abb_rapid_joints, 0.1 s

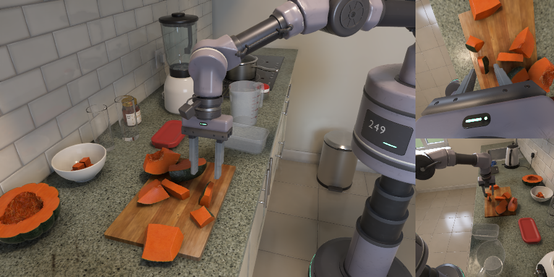R joints 10 76 36 -13 75 -77, 699 -85 98, 11 10 -99, 68 -73 0, 49. Torso joints 299. Camera 961 468 547, -38 -78 -50, -89 45 -3
MoveAbsJ [9.9,76.0,35.6,-13.1,74.8,-77.2], vmax, fine, tool0;
g_MoveTo 48.5;
Set_torso [299.0];

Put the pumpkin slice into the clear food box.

MoveAbsJ [10.1,76.2,35.6,-12.4,74.2,-77.9], vmax, fine, tool0;
